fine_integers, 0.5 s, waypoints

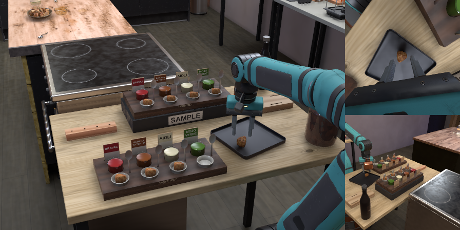R 352 -34 867, 0 0 -100, 54 84 0, 40. Camera -599 651 1587, 79 -36 -50, -42 -91 0
35159,-3371,86714,8827,30102,9,4027

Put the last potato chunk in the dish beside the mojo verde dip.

35091,-3356,84202,8698,30141,21,4027
